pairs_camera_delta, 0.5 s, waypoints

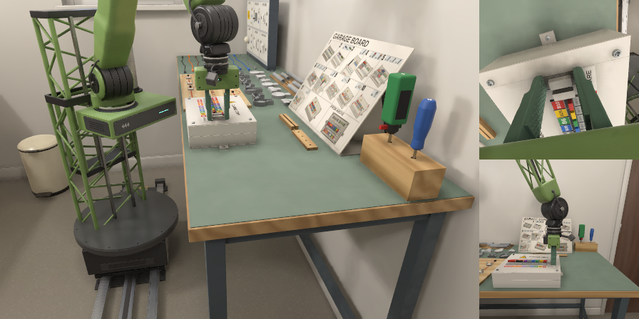R -59 -111 909, 1 90 44, -98 9 -16, 36. Base. Camera 377, 0 -90 -45

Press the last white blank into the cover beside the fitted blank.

position x=+0 y=-18 z=-9 rotation rx=+0.1 ry=-0.1 rz=+0.1 grip=+1 | base forward=+0 left=+0 turn_left=+0.0
